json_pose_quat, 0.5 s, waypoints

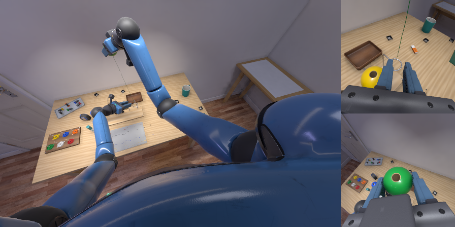R 716 79 1395, 68 47 -56, 57 -82 0, 59. L 687 121 1008, 50 -69 -52, -81 -59 0, 24. Base. Camera 96 -22 1704, 50 -17 -85, -32 -95 0
{"right": {"position": [0.716, 0.079, 1.395], "rotation": [0.137, -0.844, -0.262, -0.447], "gripper": 0.059}, "left": {"position": [0.687, 0.121, 1.008], "rotation": [0.223, 0.778, -0.396, 0.434], "gripper": 0.024}, "base": [0.000, 0.000, 0.000]}

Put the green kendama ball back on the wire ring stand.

{"right": {"position": [0.716, 0.079, 1.342], "rotation": [0.135, -0.845, -0.259, -0.447], "gripper": 0.049}, "left": {"position": [0.618, 0.190, 1.043], "rotation": [0.240, 0.759, -0.385, 0.467]}}
